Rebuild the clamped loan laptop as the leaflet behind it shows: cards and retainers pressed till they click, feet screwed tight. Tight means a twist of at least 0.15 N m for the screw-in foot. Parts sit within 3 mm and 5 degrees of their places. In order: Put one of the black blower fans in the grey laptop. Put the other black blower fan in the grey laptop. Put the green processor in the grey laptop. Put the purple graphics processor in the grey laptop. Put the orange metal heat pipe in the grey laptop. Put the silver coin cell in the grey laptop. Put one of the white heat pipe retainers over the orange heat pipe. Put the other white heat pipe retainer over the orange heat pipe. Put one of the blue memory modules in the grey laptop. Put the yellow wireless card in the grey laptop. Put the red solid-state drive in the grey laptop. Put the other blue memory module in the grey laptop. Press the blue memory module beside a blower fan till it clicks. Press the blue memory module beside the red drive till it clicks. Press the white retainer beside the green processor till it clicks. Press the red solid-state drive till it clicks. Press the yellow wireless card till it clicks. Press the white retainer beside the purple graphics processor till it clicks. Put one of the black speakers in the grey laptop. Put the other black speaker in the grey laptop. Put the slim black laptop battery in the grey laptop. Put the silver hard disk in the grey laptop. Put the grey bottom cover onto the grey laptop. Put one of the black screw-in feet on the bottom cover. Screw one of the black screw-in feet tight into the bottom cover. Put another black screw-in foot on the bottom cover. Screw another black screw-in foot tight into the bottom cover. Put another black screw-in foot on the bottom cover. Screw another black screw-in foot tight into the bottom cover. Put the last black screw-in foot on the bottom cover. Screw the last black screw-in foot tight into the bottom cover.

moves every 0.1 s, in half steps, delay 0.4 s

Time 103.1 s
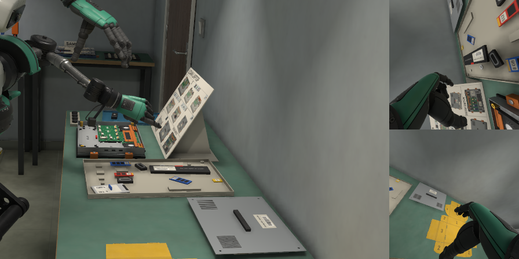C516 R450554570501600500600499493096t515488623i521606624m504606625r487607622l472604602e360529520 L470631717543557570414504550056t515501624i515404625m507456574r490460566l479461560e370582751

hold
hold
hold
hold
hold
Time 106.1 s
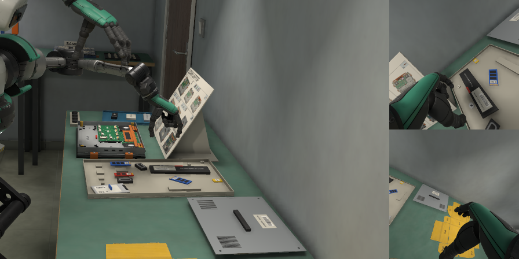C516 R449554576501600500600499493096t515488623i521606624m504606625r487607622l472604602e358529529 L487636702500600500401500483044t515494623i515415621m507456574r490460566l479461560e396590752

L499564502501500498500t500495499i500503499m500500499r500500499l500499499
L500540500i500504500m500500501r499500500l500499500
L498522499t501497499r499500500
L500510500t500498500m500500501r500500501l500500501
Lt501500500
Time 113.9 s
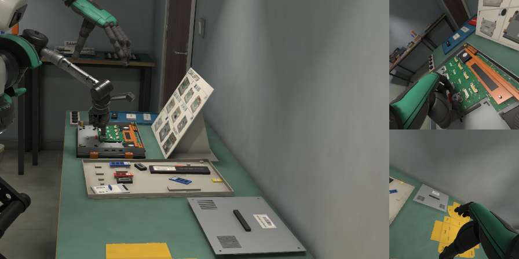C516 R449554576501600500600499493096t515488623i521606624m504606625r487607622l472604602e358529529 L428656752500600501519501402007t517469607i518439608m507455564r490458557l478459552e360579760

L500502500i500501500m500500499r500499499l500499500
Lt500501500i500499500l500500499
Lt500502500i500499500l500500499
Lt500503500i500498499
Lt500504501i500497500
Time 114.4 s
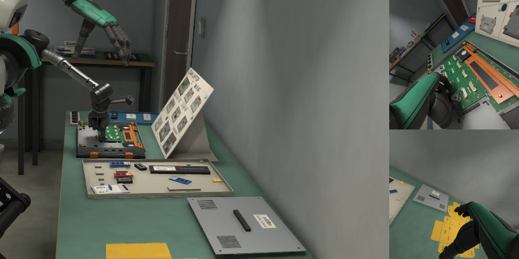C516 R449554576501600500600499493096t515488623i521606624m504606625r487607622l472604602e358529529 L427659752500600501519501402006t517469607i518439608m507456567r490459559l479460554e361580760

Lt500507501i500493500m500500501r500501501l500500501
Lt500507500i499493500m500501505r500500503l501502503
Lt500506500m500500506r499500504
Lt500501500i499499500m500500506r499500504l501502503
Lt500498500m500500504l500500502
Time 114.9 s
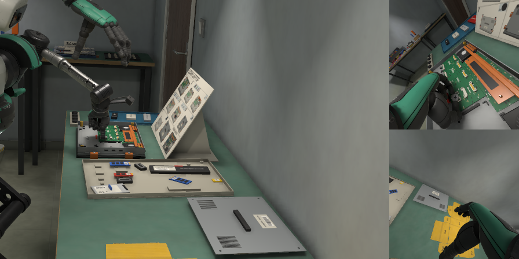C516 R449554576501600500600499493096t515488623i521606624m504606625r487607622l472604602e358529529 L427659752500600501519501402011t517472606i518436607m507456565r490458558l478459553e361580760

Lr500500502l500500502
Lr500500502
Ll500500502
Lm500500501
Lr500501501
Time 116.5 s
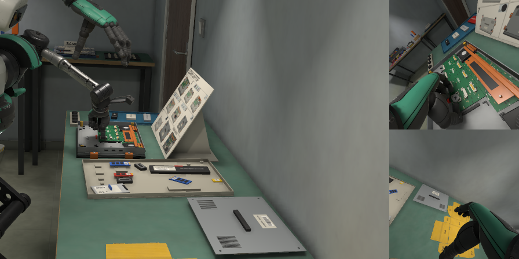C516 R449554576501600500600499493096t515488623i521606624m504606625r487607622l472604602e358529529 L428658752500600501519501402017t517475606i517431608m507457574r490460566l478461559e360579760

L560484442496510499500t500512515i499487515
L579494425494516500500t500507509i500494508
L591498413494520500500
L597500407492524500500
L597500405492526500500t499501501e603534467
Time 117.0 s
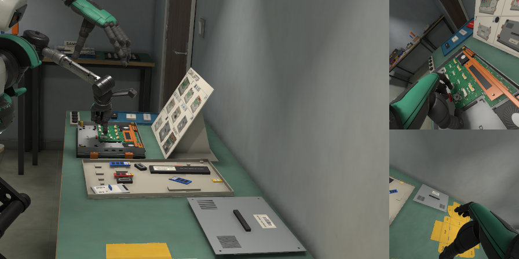C516 R449554576501600500600499493096t515488623i521606624m504606625r487607622l472604602e358529529 L432651748501600500516500401036t516488614i515417616m507457574r490460566l478461559e363580760

L597500405492526498500
L599498405492526498500
L601502408490526499500
L604500413492524500500
L610500421492522500500e583510428
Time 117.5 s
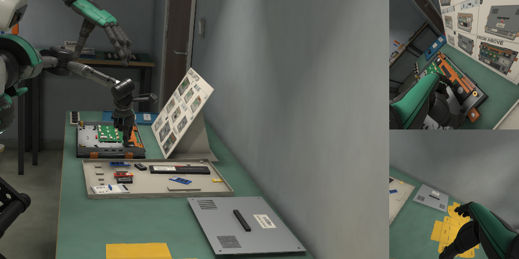C516 R450554576501600500600499493096t515488623i521606624m504606625r487607622l472604602e358529529 L453650727499600494500494400046t516495623i515411624m507457574r490460566l478461559e389592755

L612500436492520500500
L604500471496514499500
L590502505498510499500
L569506521
L545510525
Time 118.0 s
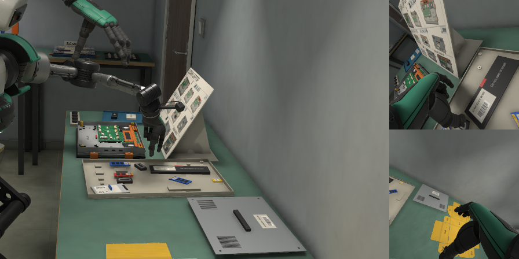C516 R450554576501600500600499493096t515488623i521606624m504606625r487607622l472604602e358528529 L483650700496599486475485404047t515496624i515411624m507457574r490460566l478461559e413597738

L522510519
L509508511
hold
hold
hold
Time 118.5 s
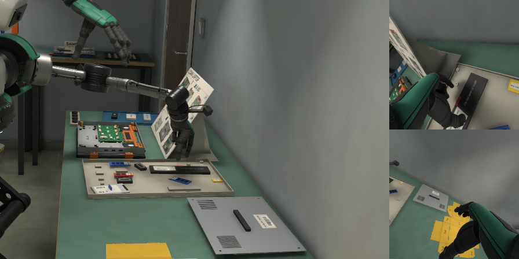C516 R450554576501600500600499493096t515488623i521606624m504606625r487607622l472604602e358528529 L504651698493598484468482407047t515496624i515411624m507457574r490460566l478461559e424598724

hold
hold
L498508499
L498516501
L498520501
L499520502
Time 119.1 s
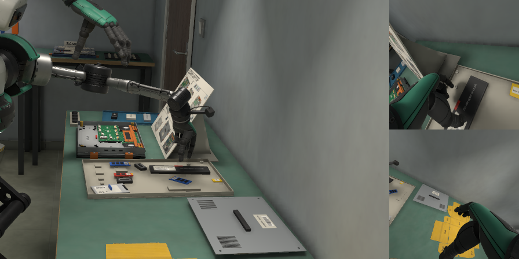C516 R449554576501600500600499493096t515488623i521606624m504606625r487607622l472604602e358528529 L505653700494599484468483407047t515496624i515411624m507457574r490460566l478461559e424598724

L500516500
L500510500
hold
hold
hold
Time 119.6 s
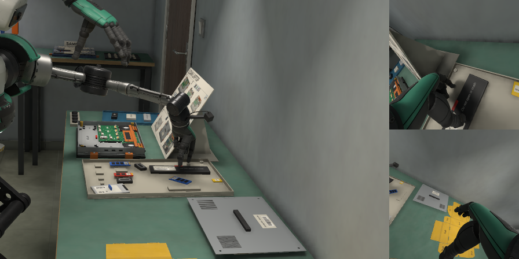C516 R450554576501600500600500493096t515488623i521606624m504606625r487607622l472604602e358528529 L505657700494599484468483407047t515496624i515411624m507457574r490460566l478461559e424600724

L496504499
L492504498498500499500i501499500
L487504496
L483504495e494496513
L479504494
L476504491
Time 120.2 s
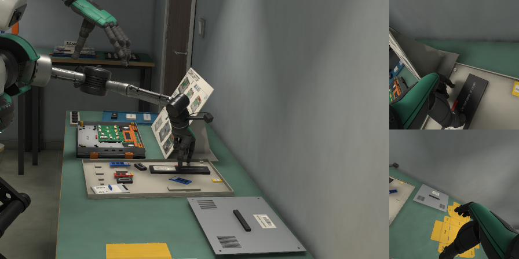C516 R449554576501600500600499493096t515488623i521606624m504606625r487607622l472604602e358528529 L505657700495599485468484407047t515496624i515411624m507457574r490460566l478461559e423600724

L470504489
L468504489i499500501
L465504490i499501501
L463504490
L464504488
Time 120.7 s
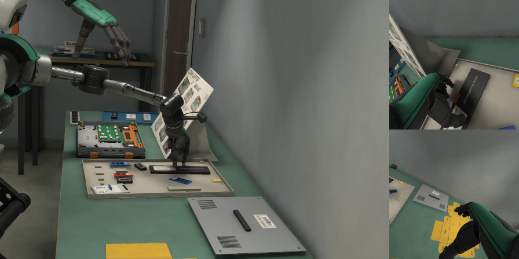C516 R449554576501600500600499493096t515488623i521606624m504606625r487607622l472604602e358529529 L500657698496599484468484407047t515496624i516410624m507457574r490460566l478461559e422600727

L464504488
L466504488i500502500
L468504489
L470504489
L471504492
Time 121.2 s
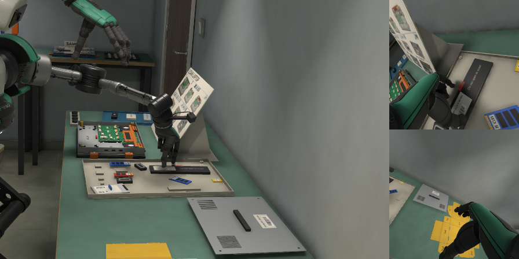C516 R449554576501600500600499493096t515488623i521606624m504606625r487607622l472604602e358529529 L491657695496599485468484407047t515496624i515410624m507457574r490460566l478461559e418600732

L475504493
L479504492
L485504494
L490504497
hold
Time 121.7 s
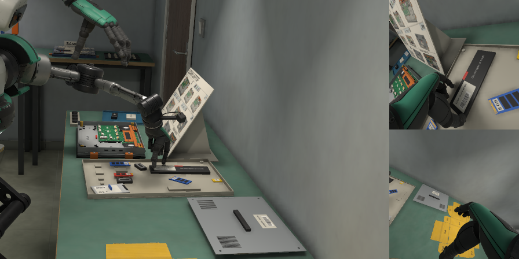C516 R449554576501600500600499493096t515488623i521606624m504606625r487607622l472604602e358529529 L483657693496599484468484407047t515496624i515411624m507457574r490460566l478461559e415601735

Li500499500
hold
hold
L499492502t500497496i500504491e502490501
L499480502t500492489i501510483
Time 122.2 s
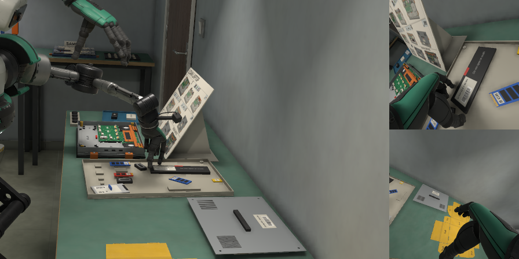C516 R449554576501600500600499493096t515488623i521606624m504606625r487607622l472604602e358529529 L481657692495599484468484407046t515496624i515412624m507457574r490460566l478461559e414601736

L502476507500508500500t501489484i501510485
L504484514502518499500t501490487i501510492
L507490519505532497500t501490493i501510499
L507496519507546496500t501491498i501505500
L507498521508558494500t501496499i501505500
L507500521508568492500
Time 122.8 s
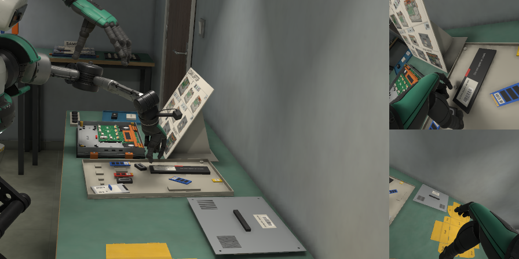C516 R450554576501600500600499493096t515488623i521606624m504606625r487607622l472604602e358529529 L481655692495599484466483407033t515487614i516422609m507457574r490460566l478461559e414599736

L507504521509570490500
L505508520507568490500t500499500
L503512518505560491500t500497500i500501500e454486531
L503514513502550492500t500497500e462484525
L502516509502532494500t500500499i500502499
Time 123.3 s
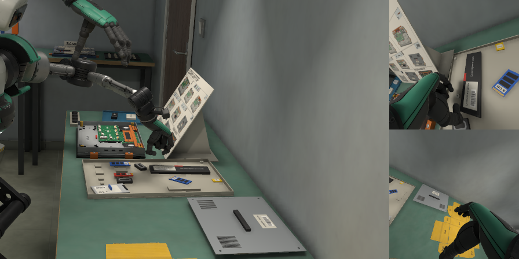C516 R450554576500600500600500493096t515488623i521606624m504606625r487607622l472604602e358529529 L483653698494600494428491431018t517477606i517432608m507457574r490460566l478461559e406597744

L501520504501518496500t500498499i500504498m500500497r500500498l501499498
L501516502t500499500i500499500m499500500r500500501l501500500
L499512502i500498501r500500501
hold
hold
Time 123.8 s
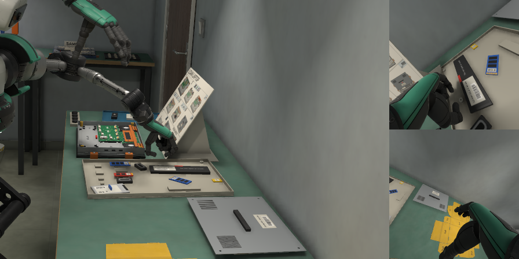C516 R449554576501600500600500493096t515488623i521606624m504606625r487607622l472604602e358529529 L484657702499600501404500474015t517474606i517433608m507457574r490460566l478461559e396594751

hold
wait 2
L499508498
L499518498
L498524499
L498524499
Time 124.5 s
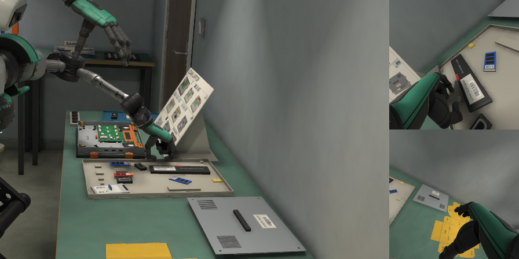C516 R449554576501600500600499493096t515488623i521606624m504606625r487607622l472604602e358529529 L484659702500600501403501477014t517473606i518433608m506457574r490460566l479461559e396594751

L499518498
L501510498498502499500
L500504500
L498502499500500500500
L498502499
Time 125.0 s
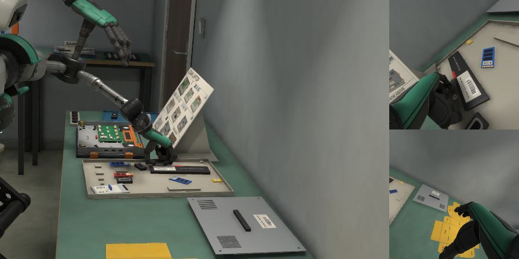C516 R450554576501600500600499493096t515488623i521606624m504606625r487607622l472604602e358529529 L484665702500600501403500477014t517473606i518433608m506457574r490460566l479461559e396596750

Li499500500
hold
hold
hold
Lt501499500i500501501
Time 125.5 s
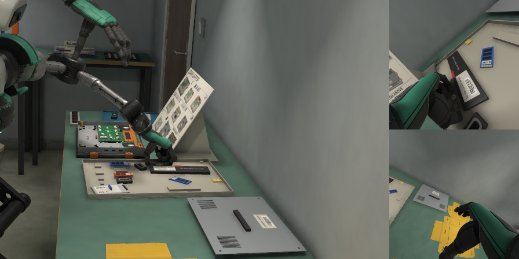C516 R449554576501600500600499493096t515488623i521606624m504606625r487607622l472604602e358529529 L484665702501600500403501477014t517473606i518433607m506457574r490460566l479461559e396596750

Lt500495500i500504501
hold
Lt500496500i500505500
Li500505500
hold
Lt500498500i500504500
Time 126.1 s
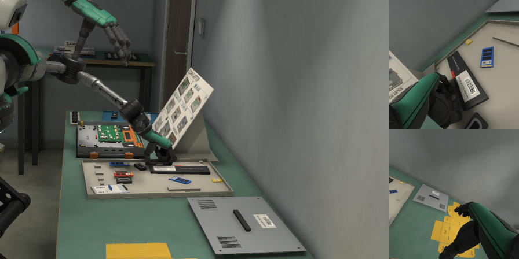C516 R449554576501600500600499493096t515488623i521606624m504606625r487607622l472604602e358529529 L484665702501600500403501477010t517471606i518435607m506457574r490460566l479461559e396596750

Lt500498500i500504500
Lt500497500i500504500
Lt500501500i500500501
Lt500499499i500502499m500500499r500500499l500499499
Lt501498498m501500497r500500497l500500497
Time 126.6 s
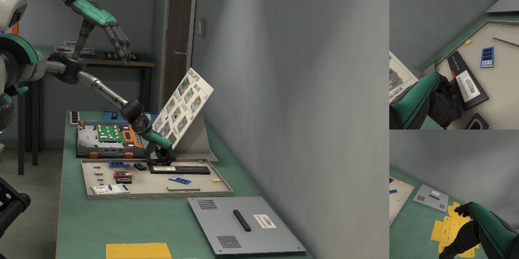C516 R449554576501600500600499493096t515488623i521606624m504606625r487607622l472604602e358529529 L484665702501600500403501477004t517467606i518440607m506457574r490460566l479461559e396596750

Lt501496498i501504498
Lm500500497r500500497l501500497
Lm500500497r500500497
Li500503499m500500497l501499498
Lm500500497r500500497l500499498
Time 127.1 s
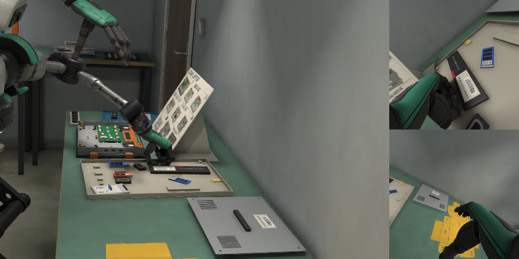C516 R449554576501600500600499493096t515488623i521606624m504606625r487607622l472604602e358529529 L484665702501600500403501477002t518466606i518442607m506457572r490460564l479461557e396596750

Lm500500497
hold
Lm500499498r500499498l500499499
L500496500
L500490500
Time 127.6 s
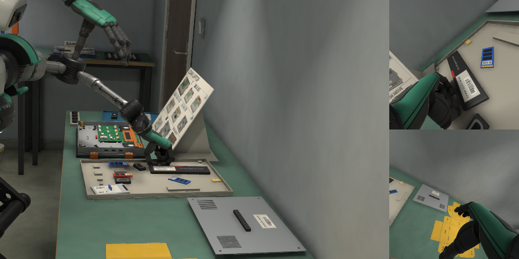C516 R449554576501600500600499493096t515488623i521606624m504606625r487607622l472604602e358529529 L484665702501600500403501477001t518466605i518442607m506457567r490460560l479460554e396596750

L502478501
L500466500t500497499i501504499m500500499r500499499l500500499
L497456503500494500500
L495452511500486500500
L484454533500474500500
L469460558500460500500
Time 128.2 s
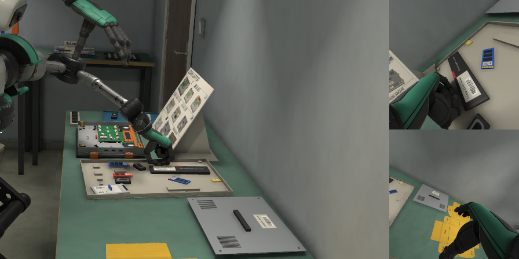C516 R450554576500600500600500493096t515488623i521606624m504606625r487607622l472604602e358529529 L484663702501600500403501477002t518465606i518442607m506456565r490459558l479459553e396596751

L456474583500444500500
L447490599499430502500
L445498605499420502500
L446500603501416502500
L447502601501416502500
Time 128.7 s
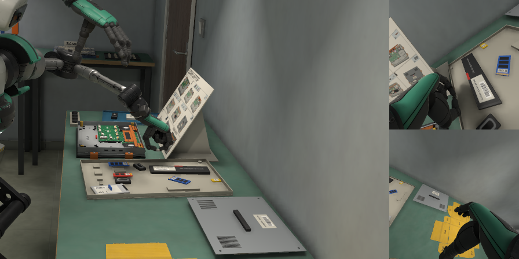C516 R450554576500600500600500493096t515488623i521606624m504606625r487607622l472604602e358529529 L480652709501600500409501459002t518466606i519443608m507456564r490458557l478459552e392592753

L447500601502416501500
L446500603502416501500
L444502605501416502500
L444502605499420502500
L446502603500426500500
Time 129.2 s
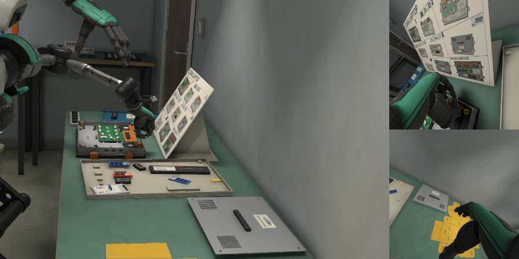C516 R449554576501600500600500493096t515488623i521606624m504606625r487607622l472604602e358529529 L466650735501600500457500410001t518466606i519443608m507456564r490458557l478459552e383589757

L452506590502440501500
L460512576501456502500
L473518551500472500500
L484522529500486500500
L492518512i500504497
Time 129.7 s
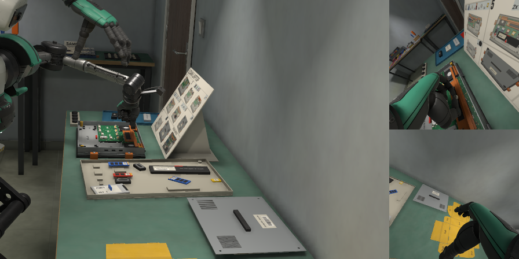C516 R450554576501600500600499493096t515488623i521606624m504606625r487607622l472604602e358529529 L452650763501600500530500404001t518466606i519443608m507456564r490458557l478459552e377587758

L499512504
hold
hold
hold
hold
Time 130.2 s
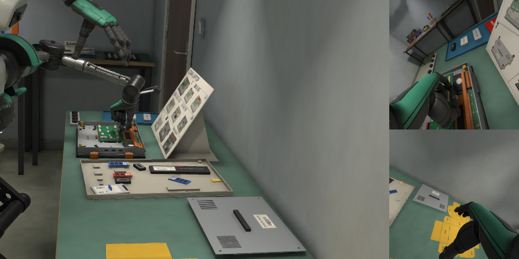C516 R449554576501600500600499493096t515488623i521606624m504606625r487607622l472604602e358529529 L445655775500600500551500414001t518466606i519443608m507456564r490458557l478459552e376587759

hold
L498504499
L498508501
L498508501
L498506499
L498504499
hold
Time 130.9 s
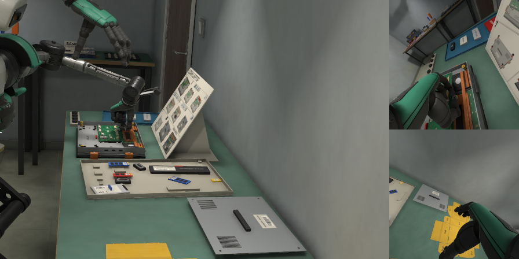C516 R449554576501600500600499493096t515488623i521606624m504606625r487607622l472604602e358529529 L445656775500600500551500414001t518466606i518443607m507456564r490458557l478459552e376587758

hold
hold
hold
Lt500498500i501502499
Lt499500500i500501500
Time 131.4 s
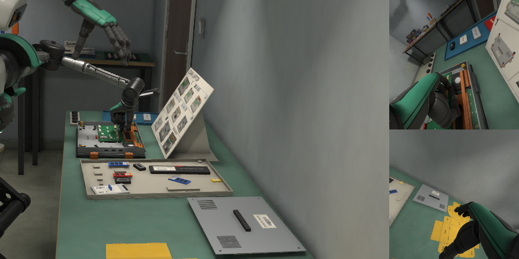C516 R449554576501600500600499493096t515488623i521606624m504606625r487607622l472604602e358529529 L445657775501600501551500414001t518466606i519443607m507456564r490458557l478459552e376587758

Lt500501500i500499500
Lt500502500i499498500
Lt501503500i500497500
Lt500503500
Lt500504500i499495500m500501504r500501502l500501502
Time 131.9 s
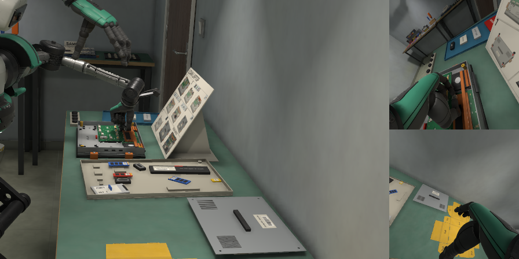C516 R449554576501600500600499493096t515488623i521606624m504606625r487607622l472604602e358529529 L445657775500600500551500414002t518466606i519442607m507456564r490458557l478459552e376587759

Li499495500m500500506r500501504l501502503
Lm500500506l501501505
Lm500500506
Lr500500502l500500502
Lr500500502l500500502
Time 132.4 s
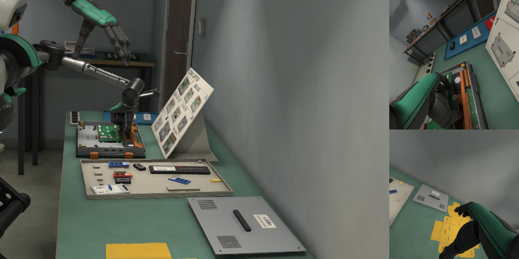C516 R449554576501600500600499493096t515488623i521606624m504606625r487607622l472604602e358529529 L445657775500600500551500414007t518469606i518439607m507456564r490458557l478459552e376587758

Lm500500501
Lr500500502l500500502
Lr500500502
hold
Lr500500502
Lr500501501
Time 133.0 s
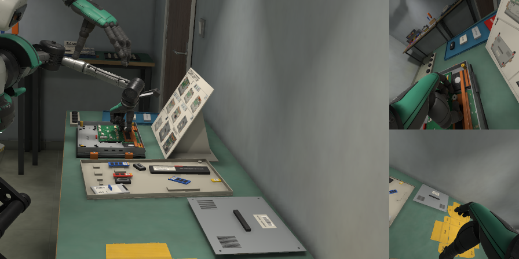C516 R449554576501600500600499493096t515488623i521606624m504606625r487607622l472604602e358529529 L445657775500600500551500414011t518472606i517435607m507457574r490459563l479461558e376587758

hold
L500496500t499506500i499494500
L500488500t498511501i498488500
L501478496t497514506i498484506
L505472489t497515513i498483515
L514472471500504500500t499515516i499483516
L527478447498508499500t501519512i500484510
L542486425498514499500t503519504i501489503
L551496406498518499500t500514500i500490499e551510487
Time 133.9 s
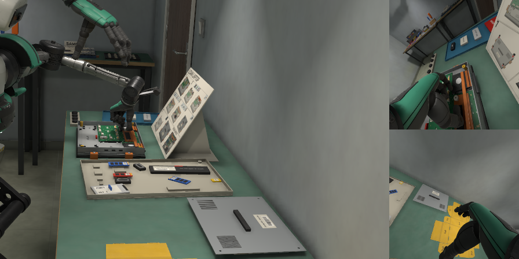C516 R450554576501600500600499493096t515488623i521606624m504606625r487607622l472604602e358529529 L445656775500600500551500414023t517480607i516426608m507457574r490460566l478461559e376587759

L557500393496522499500i500494499e559512481
L561498388496524499500
L559502386496526499500
L559500386496528499500
L561500386494530498500
